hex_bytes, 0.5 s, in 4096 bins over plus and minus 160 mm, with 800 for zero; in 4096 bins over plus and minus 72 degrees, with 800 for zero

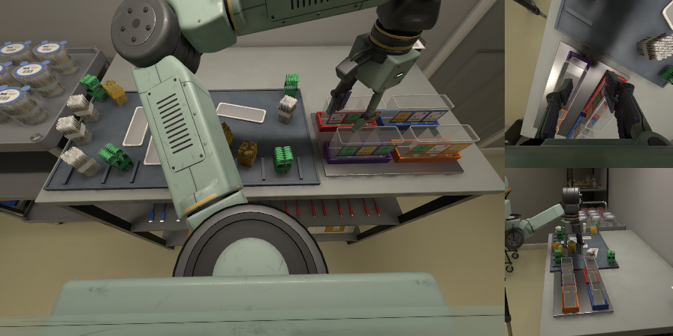R 207 313 315, 0 100 0, -47 0 88, 55. Base. Head -1 60. Camera 433, 0 87 50, 100 0 0

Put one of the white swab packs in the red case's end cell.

8B59BB8008097FF4388AD800800800800800
